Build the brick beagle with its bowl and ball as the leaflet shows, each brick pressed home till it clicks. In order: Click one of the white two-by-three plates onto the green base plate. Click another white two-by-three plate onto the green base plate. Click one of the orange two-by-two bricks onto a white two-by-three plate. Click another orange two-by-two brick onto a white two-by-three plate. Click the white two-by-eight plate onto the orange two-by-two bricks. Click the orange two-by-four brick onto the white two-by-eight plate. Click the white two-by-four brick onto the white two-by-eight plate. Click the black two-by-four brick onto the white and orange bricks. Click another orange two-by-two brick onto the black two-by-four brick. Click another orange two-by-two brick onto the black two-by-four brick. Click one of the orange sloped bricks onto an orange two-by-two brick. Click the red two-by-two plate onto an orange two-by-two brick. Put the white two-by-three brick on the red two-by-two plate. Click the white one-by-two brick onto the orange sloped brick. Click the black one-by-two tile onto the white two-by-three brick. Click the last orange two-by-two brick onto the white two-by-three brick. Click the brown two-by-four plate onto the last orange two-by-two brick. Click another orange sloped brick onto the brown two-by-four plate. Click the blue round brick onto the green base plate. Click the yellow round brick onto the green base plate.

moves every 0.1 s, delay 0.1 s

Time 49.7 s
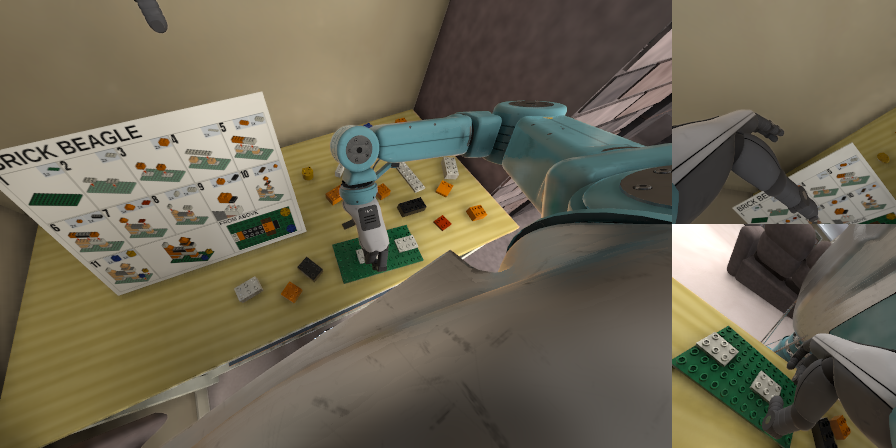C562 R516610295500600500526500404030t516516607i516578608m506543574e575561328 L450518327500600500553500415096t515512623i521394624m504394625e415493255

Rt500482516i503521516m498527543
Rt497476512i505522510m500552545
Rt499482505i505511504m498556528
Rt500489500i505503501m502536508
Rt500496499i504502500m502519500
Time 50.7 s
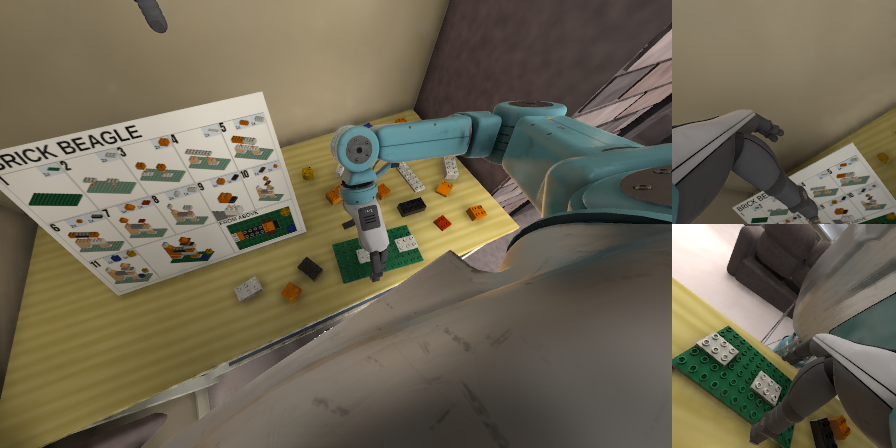C562 R516610295500600500526500404096t515488623i524602626m506606625e575561328 L450518327500600500553500415096t515512623i521394624m504394625e415493255

R495496510500506500500t500516501i500492500m500489500
R490494519500511500500t500515501i500492499m500488500
R486494528500516500500t500513500m500488500
R481495538500522500500t500506500i501494499m500488500e501491504
R477497546500527500500i501500500m500498500
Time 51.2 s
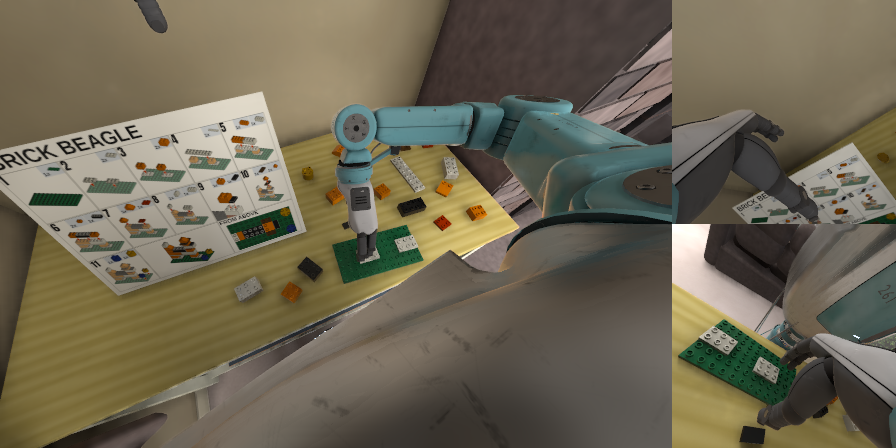C562 R511607305500600499507499400071t516506624i523592625m506592625e575559328 L450518327500600500553500415096t515512623i521394624m504394625e415493255

R475498550500529500500t500507500i500497500m500499500
R475498550501530500500t500503500i500498500m500498500
R475498550501530500500i500495500m500495500
R474498550501529500500i500495500m500495500
R474498551501529500500t500502500i500499500m500499500e485496506
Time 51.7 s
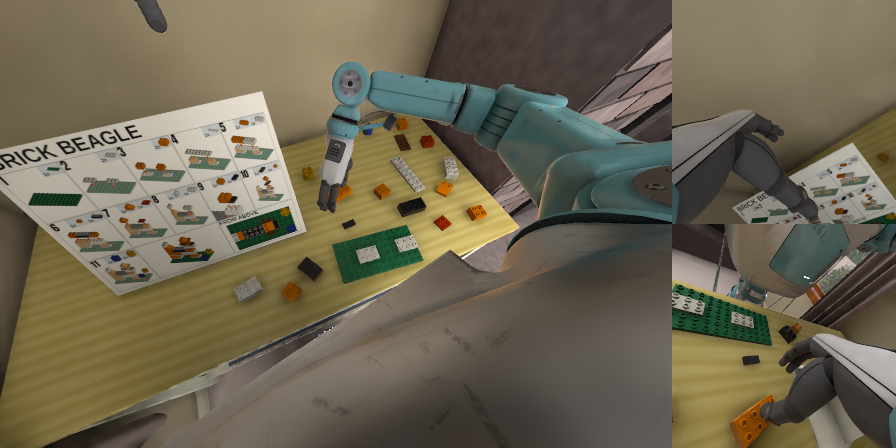C562 R498606331500600499454500411060t516511624i524587625m506586625e572557330 L450518327500600500553500415096t515512623i521394624m504394625e415493255

R474498551501530501500t500506500i500498500m500498500e484495506
R474499551501530501500t499499500i500498500
R475499550501530500500
R474498547501528500500
R472499542501526500500t500498500
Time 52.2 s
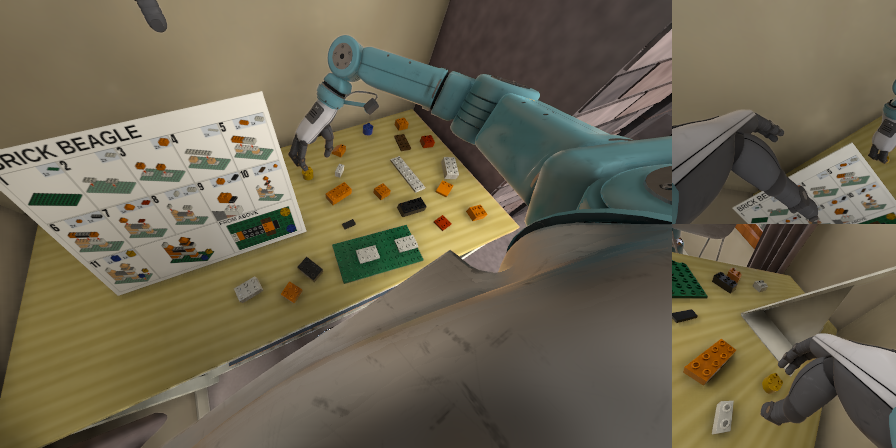C562 R484605359500600499414500449057t515511624i524583625m506583625e562555333 L450518327500600500553500415096t515512623i521394624m504394625e415493255

R463498527501520500500
R452498509501513500500
R443498493501506500500e456495498
R440499483e452494495
R444499481e454495491
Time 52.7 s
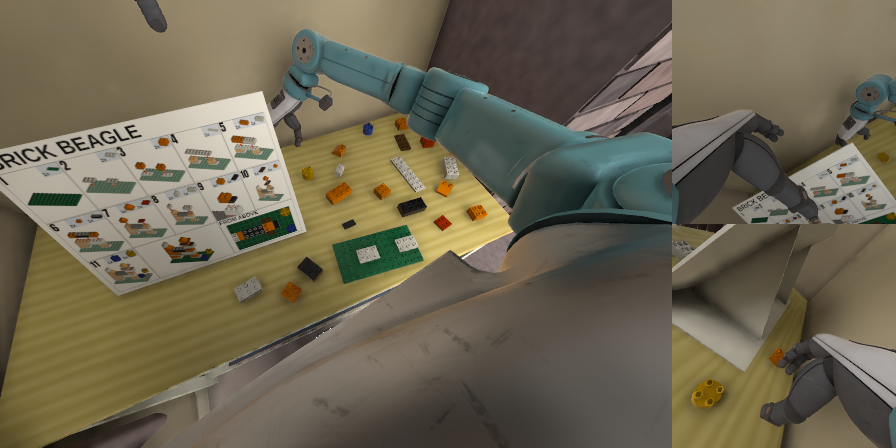C562 R457604365500600499404500473058t515510624i524583625m506583625e537553333 L450518327500600500553500415096t515512623i521394624m504394625e415493255

R453500483e459496489
R469504489e471498490
R482507493e482500492
R492506497
R498504499
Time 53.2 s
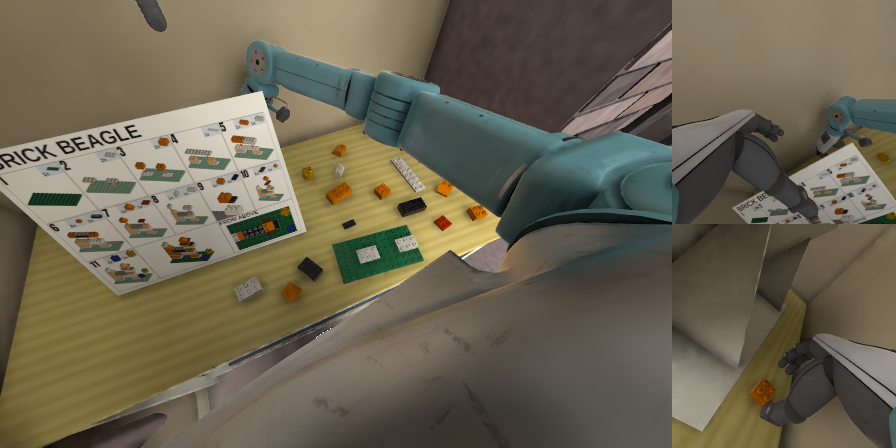C562 R442605359500600500404500473058t515510624i524583625m506583625e523551329 L450518327500600500553500415096t515512623i521394624m504394625e415493255

hold
R500501500
hold
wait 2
R500506501t500505500i500495500m500495500
R500513501
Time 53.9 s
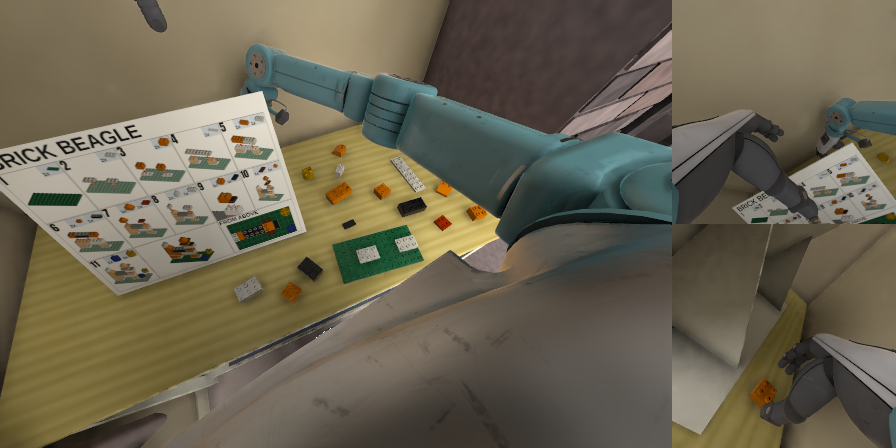C562 R442606359500600500404500473058t515511624i524583625m506583625e521552328 L450518327500600500553500415096t515512623i521394624m504394625e415493255

R500515500t500505500i500495500m500495500
R500514500t500504500i500495500m500495500
R500512501t500504500i500495500m500495500
R500510500t500504500i500495500m500495500
R500507500t500504500i500495500m500495500
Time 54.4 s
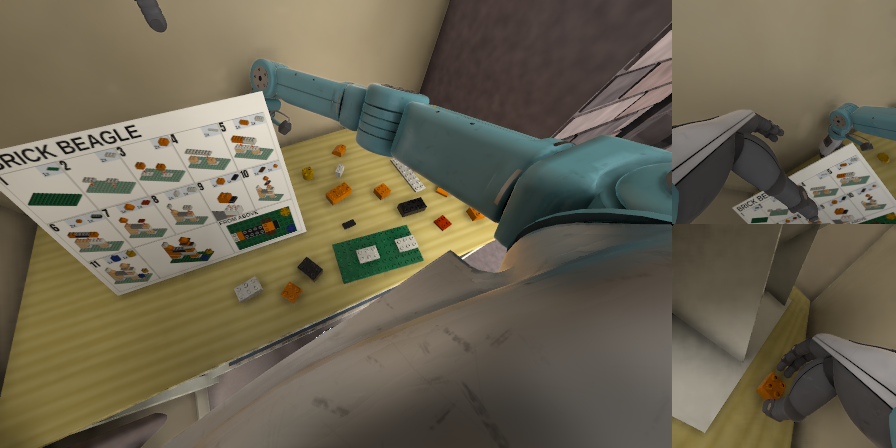C562 R442613359500600500404500473044t515517624i524575625m506575625e519554326 L450518327500600500553500415096t515512623i521394624m504394625e415493255

Rt500504500i500495500m500495500
R499501500t500504500i500495500m500495500
Rt500504500i500495500m500495500
Rt500504500i500495500m500495500
Rt499500500i500499500m500495500
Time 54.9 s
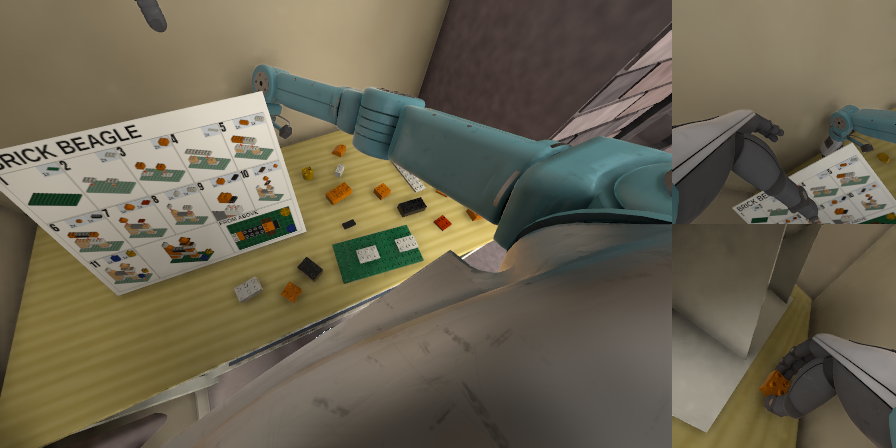C562 R442615359500600500404500473030t515522625i524568626m506567625e518555325 L450518327500600500553500415096t515512623i521394624m504394625e415493255

Rm500497500
Rt501512498i499494499m500496498
Rt502524494i498489497m500492496
Rt503531490i498485495m500488494
R500499500
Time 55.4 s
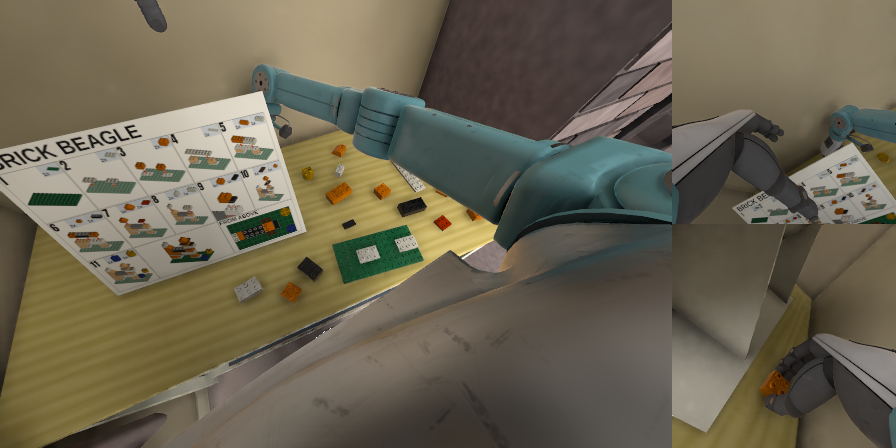C562 R442615359500600500404500473027t515524624i523566626m506565625e518555326 L450518327500600500553500415096t515512623i521394624m504394625e415493255

R500494500t503529490i498484495m499486494
R502487500
R512480499500496500500
R526476498500491500500
R542479497500485500500
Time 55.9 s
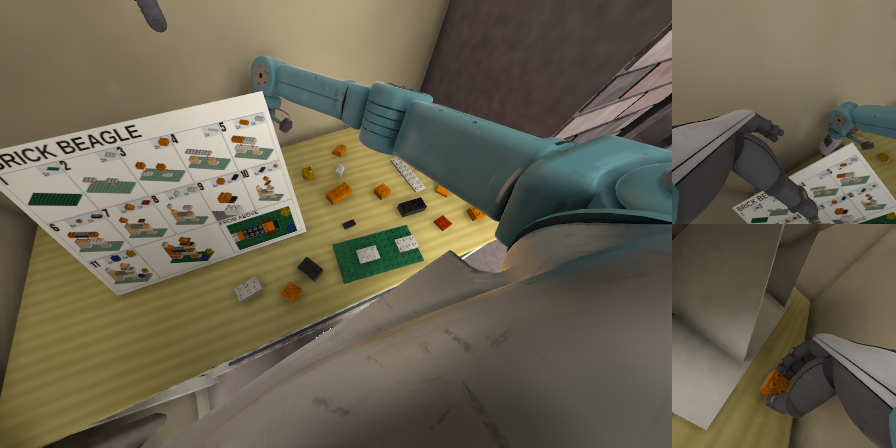C562 R444610359500600500404500471026t515525624i524566625m506565625e523554328 L450518327500600500553500415096t515512623i521394624m504394625e415493255

R554485495499480500500e546498513
R561493494499477500500
R564498494499476500500
R565500495499475500500
R564500494500475500500
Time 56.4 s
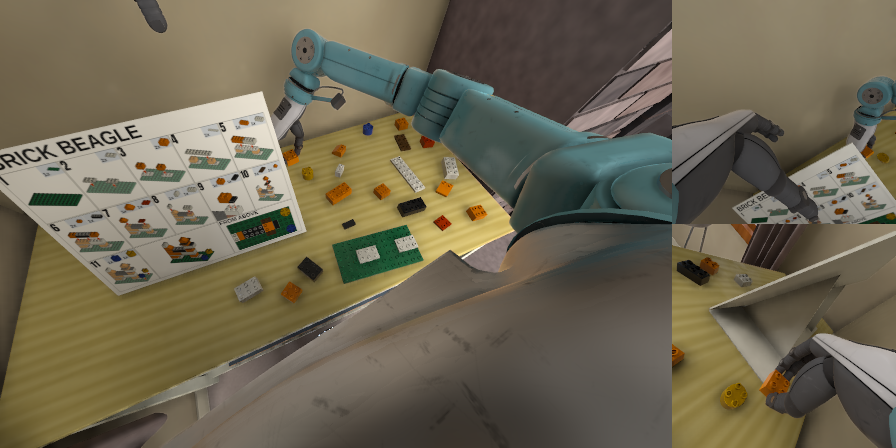C562 R472603357499600500421500439026t515525624i524566625m506565625e547554334 L450518327500600500553500415096t515512623i521394624m504394625e415493255

R562501490500475499500
R558501484499475499500e537496497
R545501469499475499500e535497495
R532500453499475499500e531500493
R523501442499475499500e525502492
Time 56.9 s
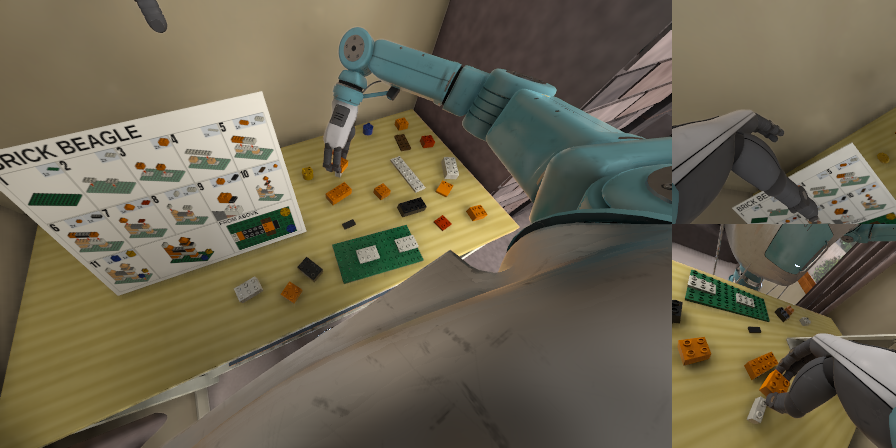C562 R502603349499600501456500410026t515525624i524566625m506565625e568553333 L450518327500600500553500415096t515512623i521394624m504394625e415493255

R518501438499475500500
R517501437499475500500
R516500438499476500500
R515501442499478500500
R514502447499480500500
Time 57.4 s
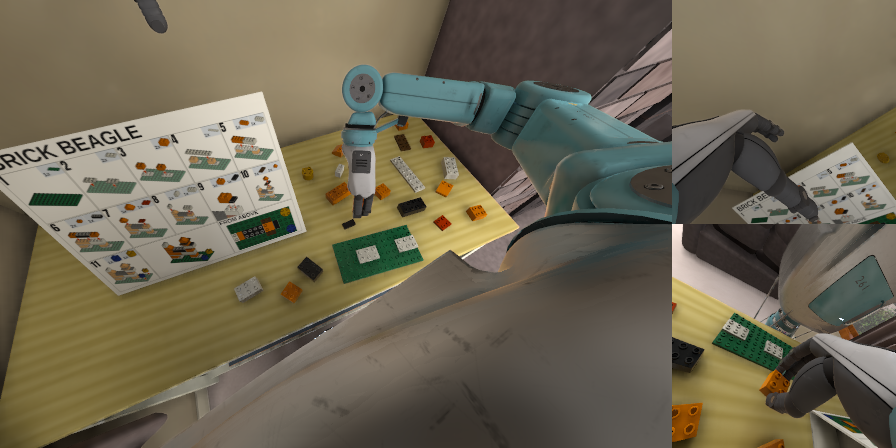C562 R513603317499600501500501400026t515525624i524566625m506565625e578555329 L450518327500600500553500415096t515512623i521394624m504394625e415493255

R512503456499483499500e497505499
R509506466499487499500e495505500
R504510480499492500500
R502513491
R500510498499499500500
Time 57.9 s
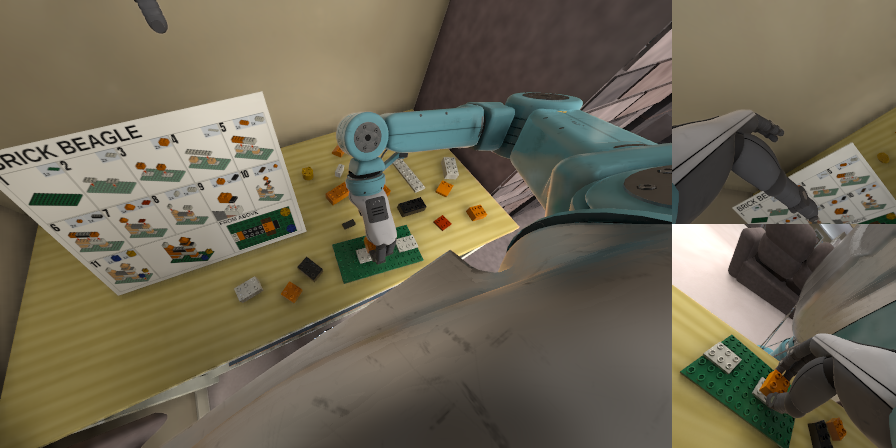C562 R519606296500600501527501404026t515525624i524566625m506565625e578558328 L450518327500600500553500415096t515512623i521394624m504394625e415493255

R500505500
R500502500
hold
hold
hold
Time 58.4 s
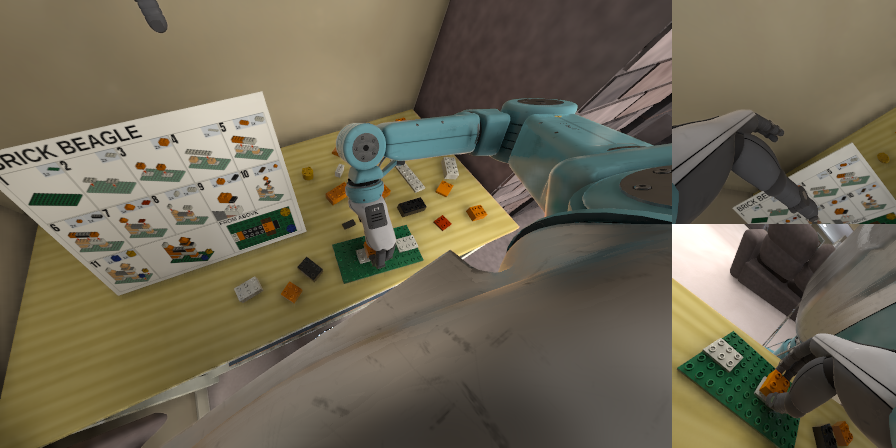C562 R519609295500600500528500404026t515525624i524566625m506565625e578560327 L450518327500600500553500415096t515512623i521394624m504394625e415493255

hold
R500503501500497500500
R500505502500495500500
R500504500
R500503498500499500500
R499503498
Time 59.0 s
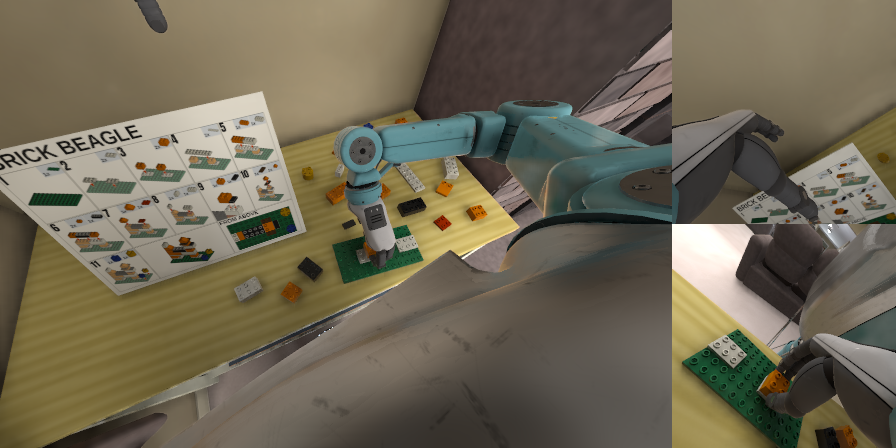C562 R519610295500600500533500405026t515525624i524566625m506565625e576561327 L450518327500600500553500415096t515512623i521394624m504394625e415493255

R499503498
R500502500500499500500
R501501501
R500500501500501500500
R499501501500502500500
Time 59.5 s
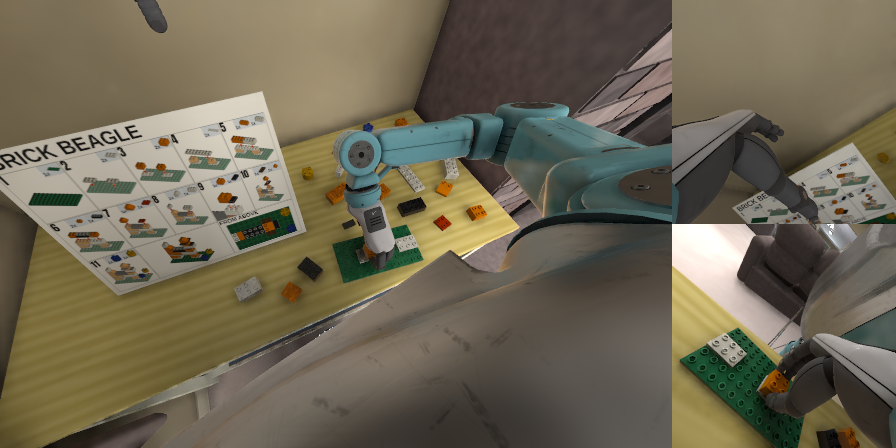C562 R519611295500600500533500406026t515525624i524566625m506565625e576561327 L450518327500600500553500415096t515512623i521394624m504394625e415493255

R500504500
R501507500500499500500
R501509500500499500500
R500509500
R501509500
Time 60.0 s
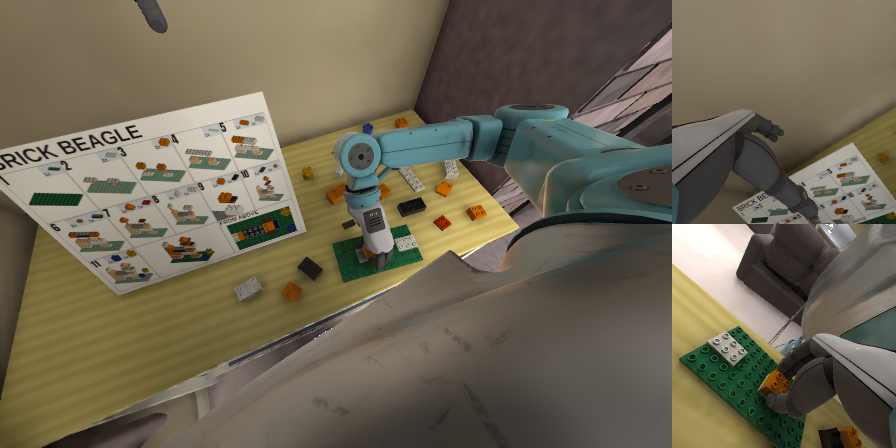C562 R519613295500600500533500406026t515524624i524565625m506565625e576562327 L450518327500600500553500415096t515512623i521394624m504394625e415493255

R501508500
R500504500
R500501500
R501500500
hold
R500501500
hold
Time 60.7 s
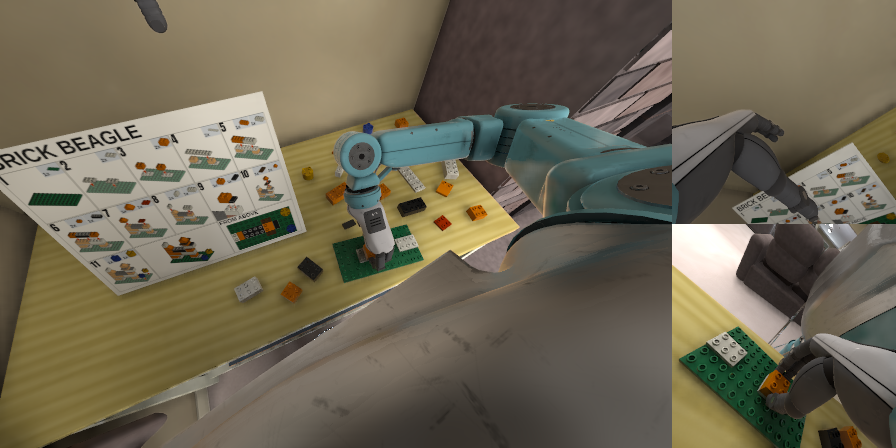C562 R519612295500600500533500405026t515524624i523565625m506565625e576562327 L450518327500600500553500415096t515512623i521394624m504394625e415493255

R500500500t502522494i499489497m499490496
R500494500t501508499i500496499m500496499
R500487500t500499500i500501500m500501500
R497481499500503500500t500499500m500501500
R493479497500508500500t500499500i500502500m500502500
R486484494500516500500t500499500i500502500m500502500
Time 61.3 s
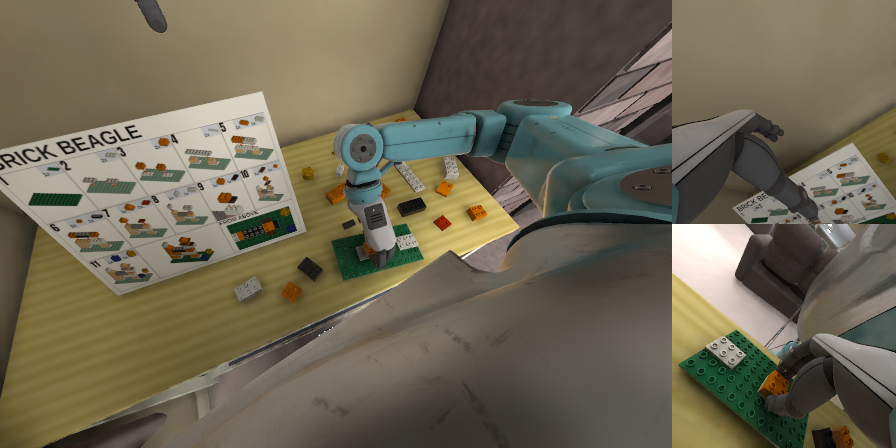C562 R518607295500600500531500405030t514522625i524567626m506566625e576560328 L450518327500600500553500415096t515512623i521394624m504394625e415493255

R480492490500523500500t500496500i500506500m500507500
R477499488500528500500t501491500i500511500m500512500
R475502488500529500500t501490500i500513500m500514500
R475503488499529501500
R475503488499530501500t500497500
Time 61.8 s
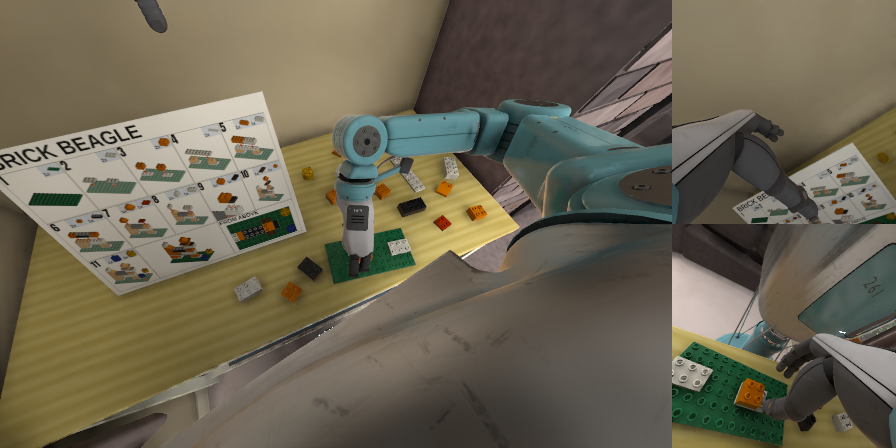C562 R508603290500600500489500401048t515514625i524577626m506578625e576561327 L450518327500600500553500415096t515512623i521394624m504394625e415493255

R475503489500530500500m500501500e499505498
R475502488500529500500
R475502488500529501500
R476503488500529501500
R479502490500525501500
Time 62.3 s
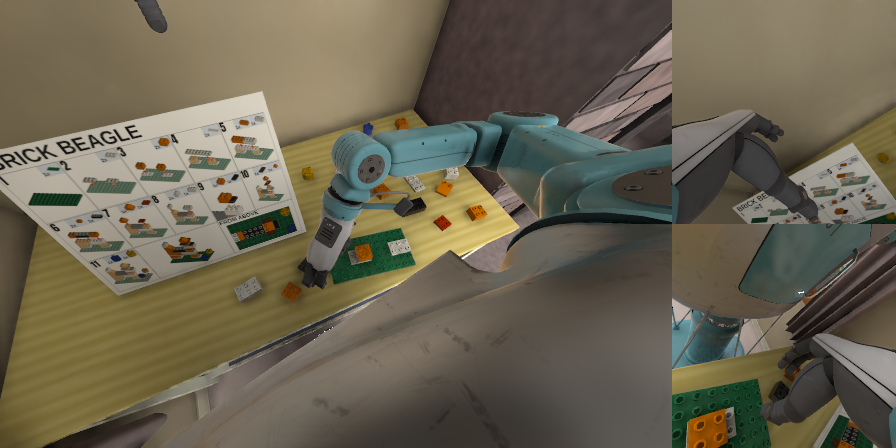C562 R494605284500600500439500421056t515511625i524582626m506582625e574565326 L450518327500600500553500415096t515512623i521394624m504394625e415493255

R483501492500521500500
R488501494499515500500
R493501496499509501500
R497501499500504500500
R499500500
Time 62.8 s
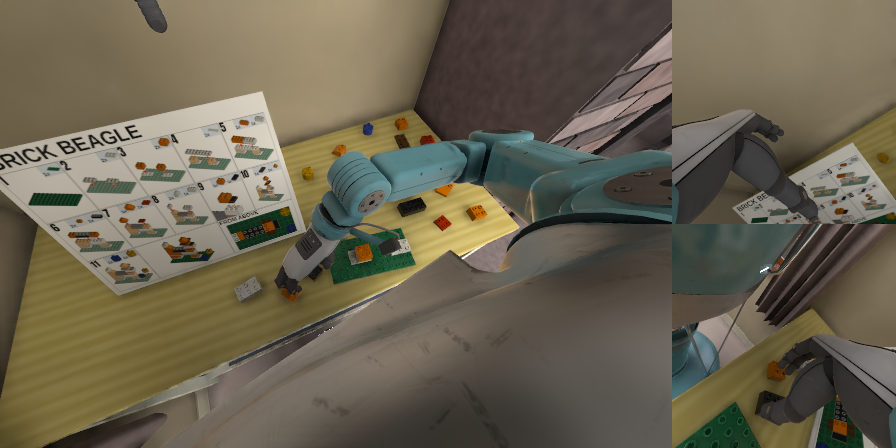C562 R486606280499600499416499446056t515511625i524582626m506582625e570571324 L450518327500600500553500415096t515512623i521394624m504394625e415493255

hold
hold
R500499500 L500498500
R500495500e501495498 L500494499e501501502
R500488499e502489496 L501488499e502500503
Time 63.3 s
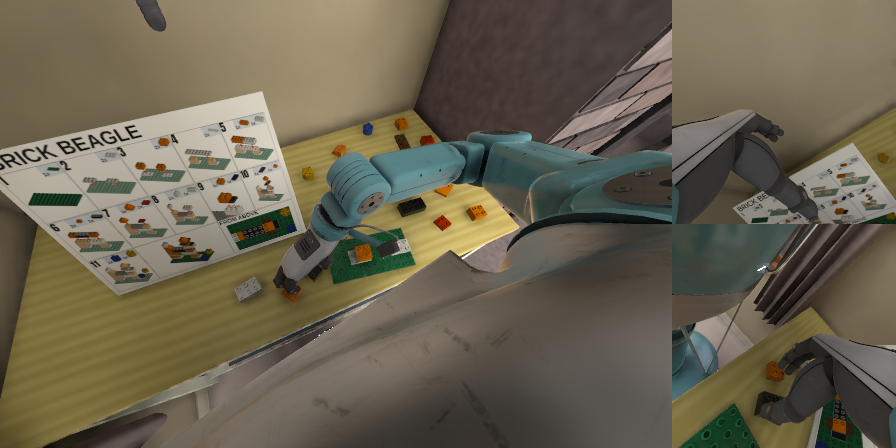C562 R486605280500600500415500447056t515511625i524582626m506582625e569571324 L450518327500600500553500415096t515512623i521394624m504394625e415493255

R501483499501500501500e503482495 L501482499e504495502
R501479499e503479495 L501478499e506490501
R500475500e501477495 L501474499501500500500e508487500
R500475500e501477495 L500475499e507485499
R500478500e502478495 L500479500e507485498
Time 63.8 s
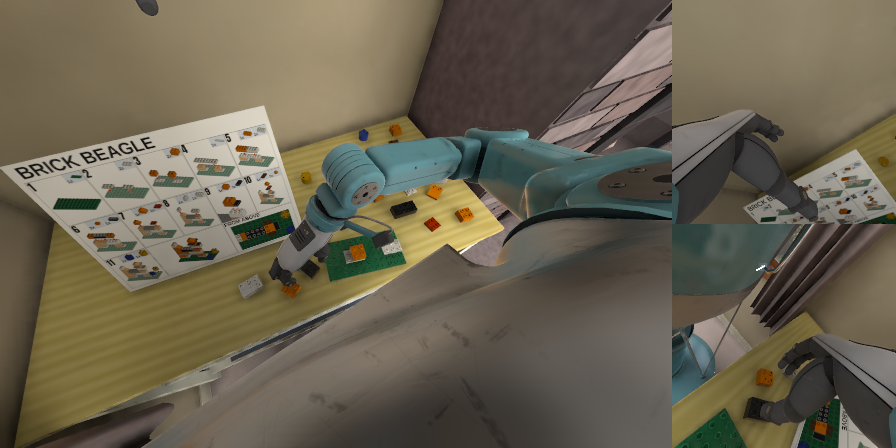C562 R483604284499600501416500446056t515511625i524582626m506582625e567572325 L448516331500600501553501415096t515512623i521394624m504394625e415499260

R500480500e502478495 L500480500e507485499
R500480500e502478495 L500480500e507485498
R500479500e502478496 L500479500e507484498
R500480500e501479496 L500480500e507484498
R500481500e501480496 L500482501e506485498
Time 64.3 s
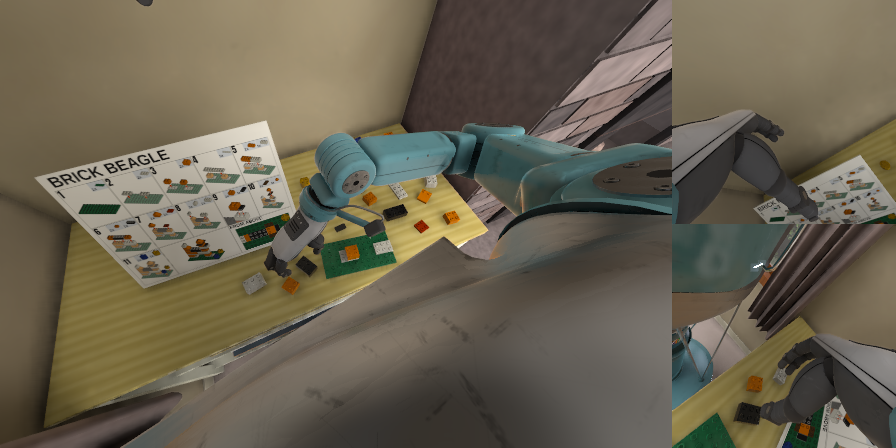C562 R481604288499600501415499447056t515511625i524582626m506582625e566571327 L445516335500600501553501415096t515512623i521394624m504394625e416502263

R500482500e502480495 L500483501e506486499
R500481500e502479495 L500481500e506485499
R500480500e501478495 L500479500e506483498
R500480500e501478495 L500480500e506483498
R500479501e501478496 L499480501e507483499
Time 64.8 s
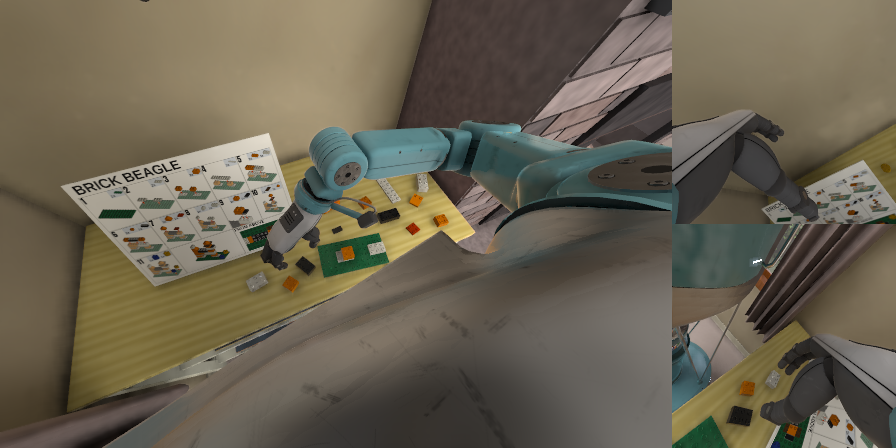C562 R479604291499600500415500447056t515511625i524582626m506582625e565571328 L443516338500600501553501415096t515512623i521394624m504394625e417504266

R500480501e501479496 L499481501e506484499
R500482500e501480496 L500482500e506485499
R500482500e501481496 L500482500e506486500
R500482500e501482496 L499482501e507487500
R500483500499500499500e501483495 L499485501499500500500e506488501
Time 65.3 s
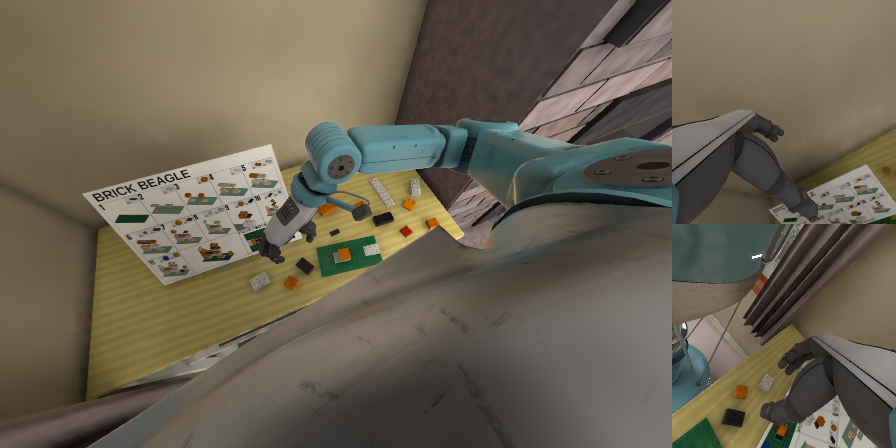C562 R477605295499600501415500447056t515511625i524582626m506582625e564571329 L441517342500600501553501415096t515512623i521394624m504394625e418507268

R500487500e501483494 L500489500e505491501
R500493500500500500500e501490496 L500494500e503497502
Re501498498 Le502502502
hold
L500499501
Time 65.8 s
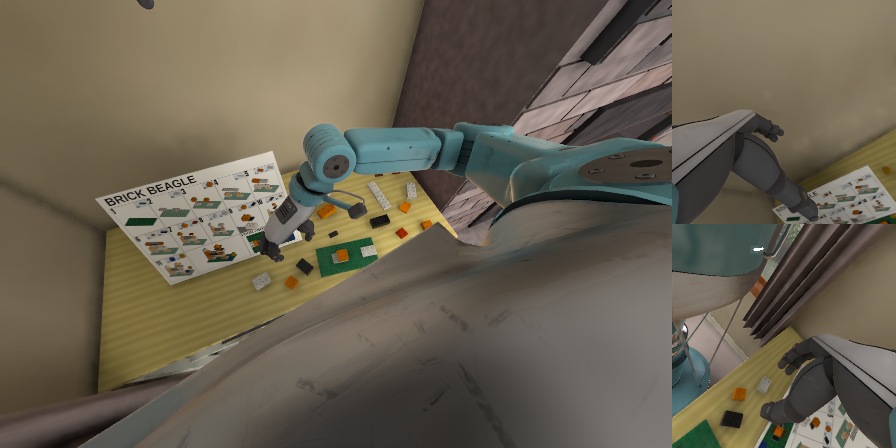C562 R476607296500600500416500447056t515511625i524582626m506582625e563571329 L440520344500600500553500415096t515512623i521394624m504394625e420510270

hold
hold
B500497500
B498485500
B496471500
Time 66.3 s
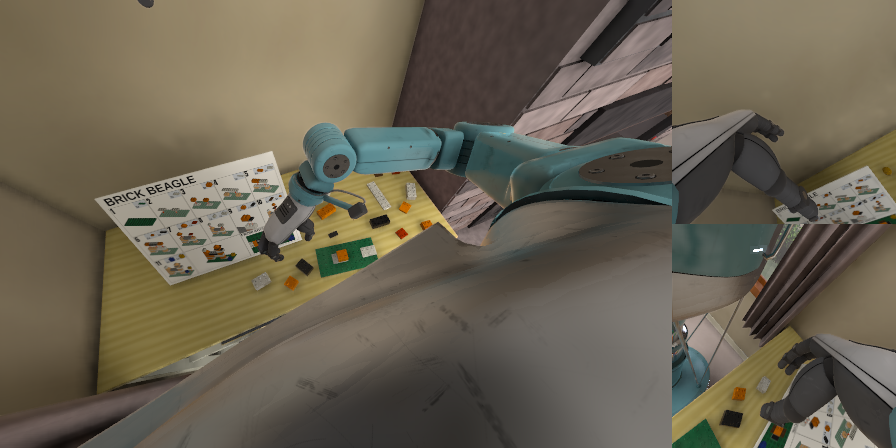C562 R476607296500600500415500447056t515511625i524582626m506582625e563571329 L440519344500600500553500415096t515512623i521394624m504394625e420510270

B495462500
B495464500
B497477500
hold
hold
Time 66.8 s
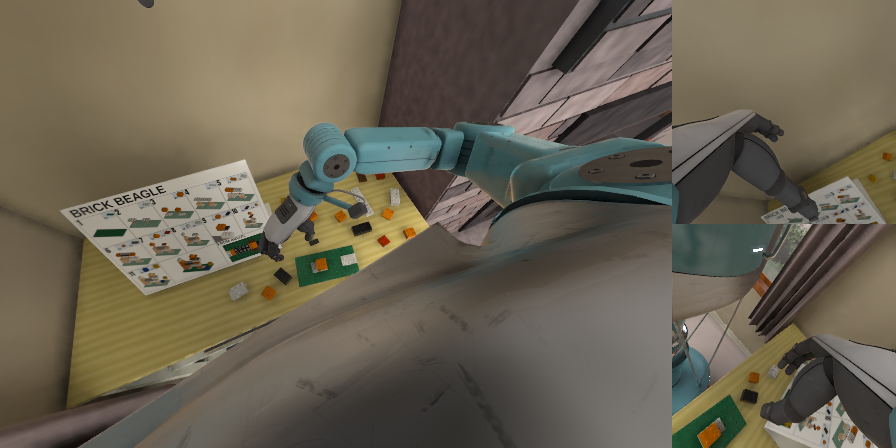C562 R475607296499600500416499447056t515511625i524582626m506582625e562571328 L440519344500600500553500415096t515512623i521394624m504394625e419510270

hold
hold
hold
hold
hold
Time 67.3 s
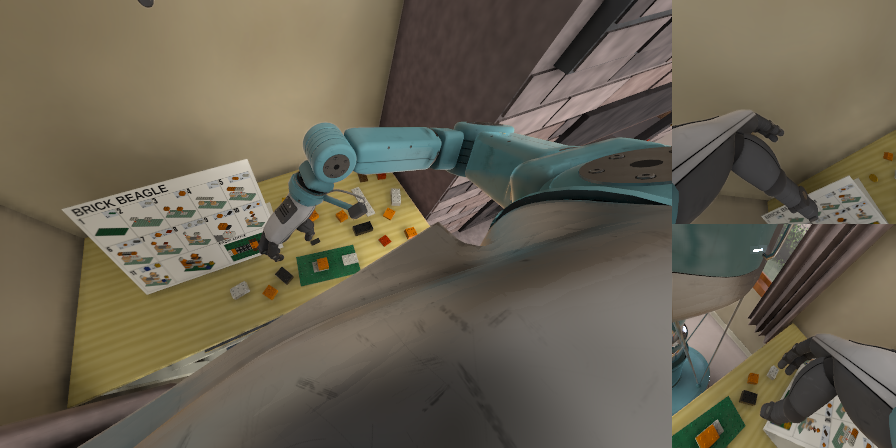C562 R476607296500600500416500447056t515511625i524582626m506582625e563571329 L440519344500600500553500415096t515512623i521394624m504394625e420510270

hold
hold
hold
R498503499500502500500
R495508498500505500500
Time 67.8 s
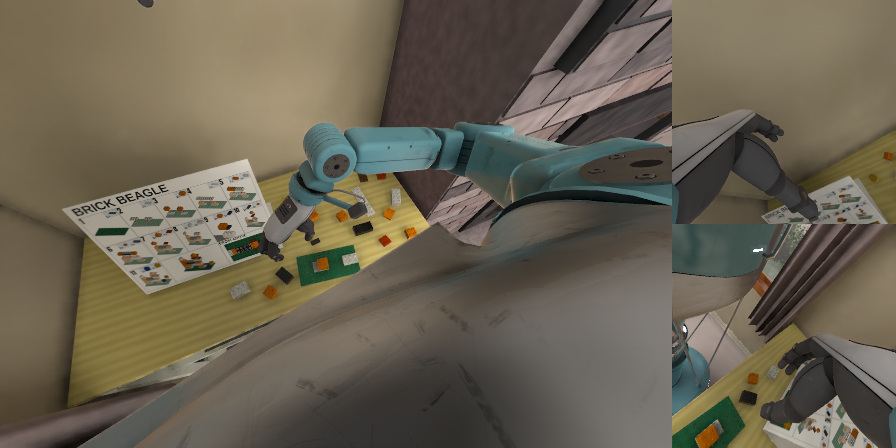C562 R476607296500600500415500448056t515511625i524582626m506582625e563571329 L440519344500600500553500415096t515512623i521394624m504394625e420510270

R491515496500510500500
R488521493500515500500
R483529491500520500500
R479536490500524500500
R477539489500527500500
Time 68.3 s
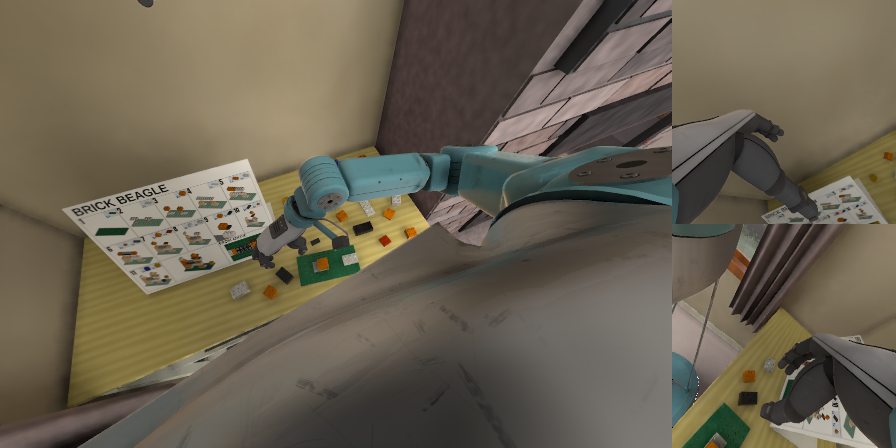C562 R469618293500600500404500471056t515511625i524582626m506582625e560579324 L440519344500600500553500415096t515512623i521394624m504394625e420510270

R477539489500528501500
R477539489501527501500
R478540489501527500500
R478539489501527500500
R479536490501525500500
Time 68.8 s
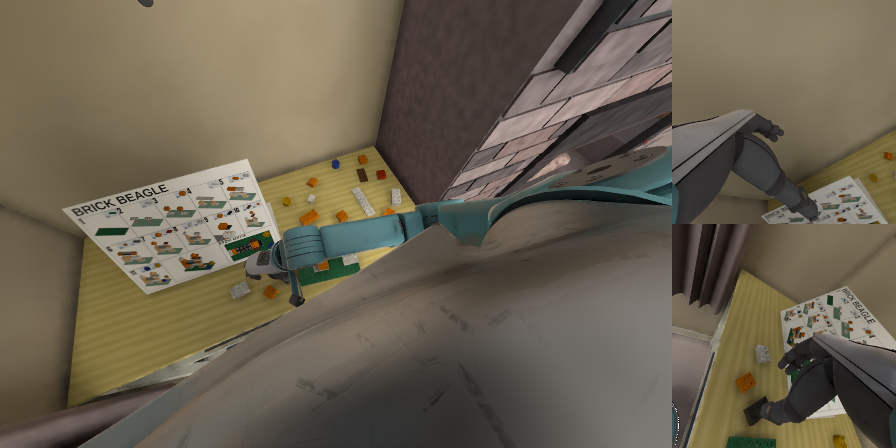C562 R456642286500600500403500526056t515511625i524582626m506582625e550599299 L440519344500600500553500415096t515512623i521394624m504394625e420510270

R482531491500521500500
R486526493500517501500
R492520496501511501500
R496515498501505500500
R498509499500502500500
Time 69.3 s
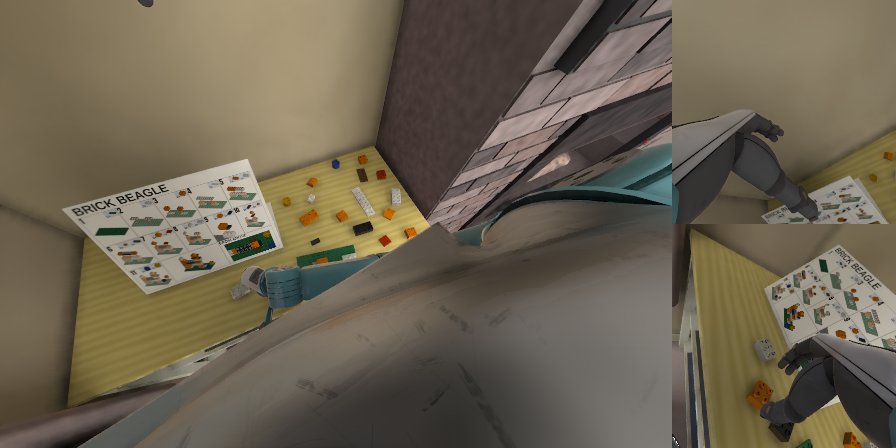C562 R449654283500600500413500550056t515511625i524582626m506582625e543603285 L440519344500600500553500415096t515512623i521394624m504394625e420510271

R499505500
R500502500
R500501500
hold
hold
hold
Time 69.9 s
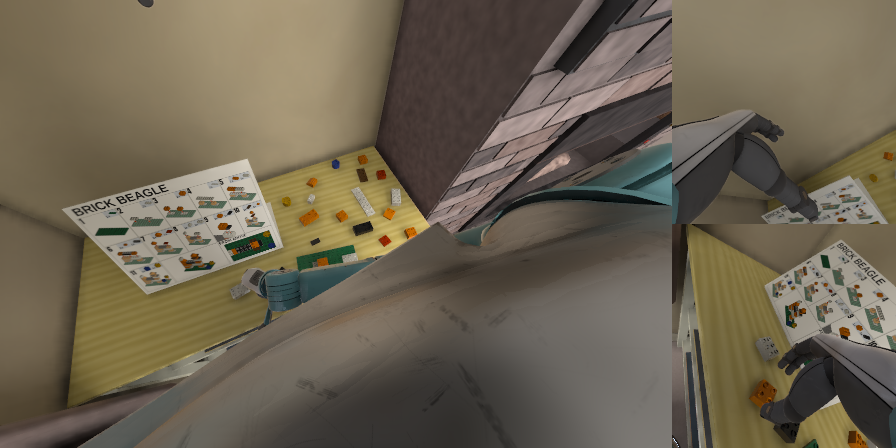C562 R449656283500600500414500551056t515511625i524582626m506582625e543603284 L440519344500600500553500415096t515512623i521394624m504394625e420510270

R501506501t500505500i500495500m500495500
R502512501
R502515501t500505500i500495500m500495500
R501515500t500504500i500495500m500495500
R500513500t500504500i500495500m500495500
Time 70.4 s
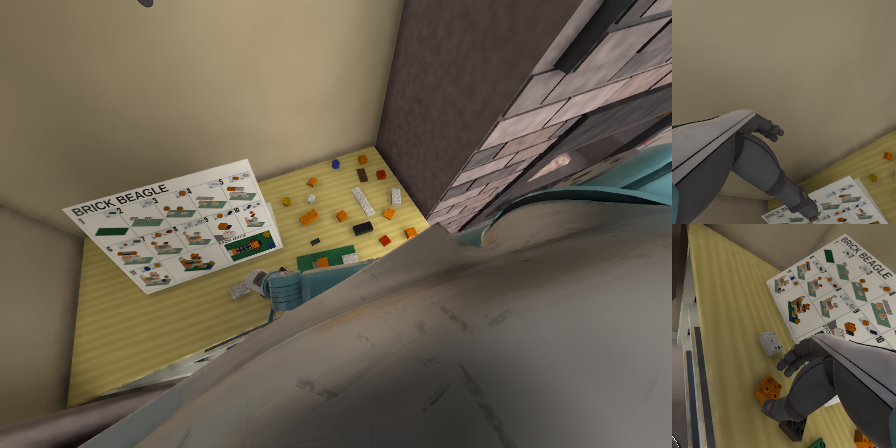C562 R450662283500600500414500551045t515516625i524576626m506576625e543604283 L440519344500600500553500415096t515512623i521394624m504394625e420510270

R500510500t500504500i500494500m500495500
R500506500t500504500i500494500m500495500e499499502
R500503500t500505500i500494500m500495500
Rt500505500i500494500m500495500
R500501500t500505500i500494500m500495500
